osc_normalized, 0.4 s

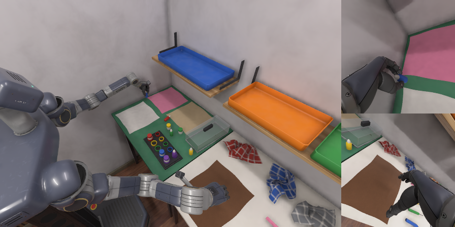R 479 -431 163, 0 0 -100, 100 0 0, 96, tips 15 -12 123, 21 106 124, 4 106 125, -13 107 122, -28 104 102. L 648 462 89, 0 0 -100, -79 -62 0, 18, tips 15 -30 124, 24 -63 125, 6 -63 125, -10 -41 57, -22 -42 52. Base. Camera 233 -584 915, 37 62 -69, 82 -56 -6

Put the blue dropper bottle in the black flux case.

[0.000, 0.000, 0.000, 0.000, 0.000, 0.000, -1.00, 0.000, 0.000, 0.000, 0.000, 0.000, 0.000, 0.000, 0.000, 0.000, 0.000, 0.000, 0.000, 0.000, 0.000, 0.000, -0.083, -0.187, 0.176, 0.000, 0.000, 0.000, 0.94, 0.000, 0.000, 0.000, 0.000, 0.000, 0.000, 0.000, 0.000, 0.000, 0.002, -0.015, -0.009, 0.000, 0.000, 0.000, 0.000, 0.000, 0.000]
